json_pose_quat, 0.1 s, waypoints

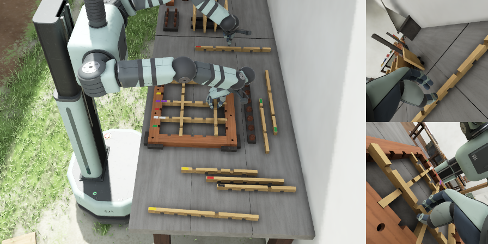R 499 -61 35, -6 7 -100, -100 0 6, 8, tips 13 28 104, 20 48 106, 5 48 106, -9 36 47. L 575 351 54, 0 2 -100, -1 -100 -2, 17, tips 12 -25 104, 20 -55 105, 6 -54 105, -8 -34 55. Base. Camera 397 -1126 1160, -2 65 -76, 100 4 1
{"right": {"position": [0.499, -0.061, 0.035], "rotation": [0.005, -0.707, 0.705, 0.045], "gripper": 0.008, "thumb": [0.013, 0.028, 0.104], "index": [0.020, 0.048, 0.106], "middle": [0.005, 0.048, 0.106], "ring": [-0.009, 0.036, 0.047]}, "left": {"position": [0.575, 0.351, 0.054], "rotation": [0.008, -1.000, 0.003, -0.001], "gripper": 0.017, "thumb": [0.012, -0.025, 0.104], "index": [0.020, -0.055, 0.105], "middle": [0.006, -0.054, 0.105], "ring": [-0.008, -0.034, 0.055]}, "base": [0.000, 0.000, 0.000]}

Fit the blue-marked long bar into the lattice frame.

{"right": {"position": [0.499, -0.061, 0.029], "rotation": [0.001, -0.707, 0.706, 0.042], "gripper": 0.000, "thumb": [0.014, 0.035, 0.103], "index": [0.020, 0.044, 0.104], "middle": [0.005, 0.045, 0.104], "ring": [-0.009, 0.035, 0.048]}, "left": {"position": [0.576, 0.351, 0.054], "rotation": [0.008, -1.000, 0.011, 0.000], "middle": [0.006, -0.055, 0.104], "ring": [-0.008, -0.034, 0.054]}}
